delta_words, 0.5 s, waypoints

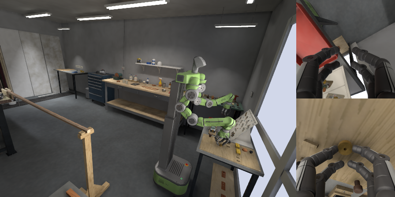R 755 749 1058, 0 99 14, -100 0 -1, 26, tips 19 -21 146, 18 21 145, -18 11 143, -18 -11 143. L 1081 669 1581, 0 100 0, 89 0 46, 26, tips 18 21 146, 18 -21 147, -18 -21 147, -18 21 147. Base. Camera 766, 3 32 95, 100 -8 0

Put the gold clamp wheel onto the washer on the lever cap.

R right 10 up 30 away 40 tipnear 1 ccw 18 tipright 1 close 15t500506499i500493499m500502502r500497501 L up 1 tipaway 0 close 1t500500500i500500500m500500500r500500500 B500500500
